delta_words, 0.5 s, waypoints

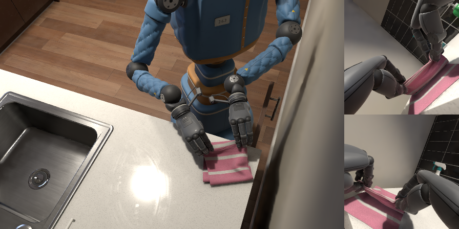R 49 853 441, 47 75 -47, 12 -58 -81, 0, tips 15 35 124, 24 48 124, 6 48 125, -13 48 120. L 155 853 456, 13 62 -77, 10 77 63, 0, tips 15 -36 125, 24 -50 125, 6 -51 125, -13 -48 121. Camera 1817, -7 82 56, 100 8 0

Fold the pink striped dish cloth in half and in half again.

R down 7 away 5 tipaway 0t502516495i499494497m500496498r500499500 L down 5 away 3 tipaway 0t503485495i499509497m500503498r500500500
